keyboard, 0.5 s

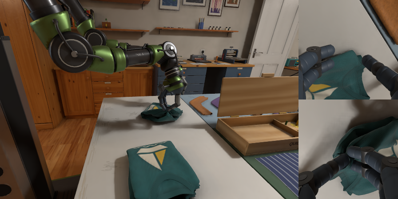R 90 280 602, -13 99 11, -74 -17 65, 0, tips 0 -7 143, 12 7 145, -12 7 145. L 166 267 789, 18 98 -12, 80 -22 -56, 39, tips 0 29 145, 12 -28 147, -12 -28 146. Base. Camera 362, 1 37 93, 100 -3 0

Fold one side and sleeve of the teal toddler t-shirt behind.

R> a2 r9 w2 q1 L> d2 r2 w2
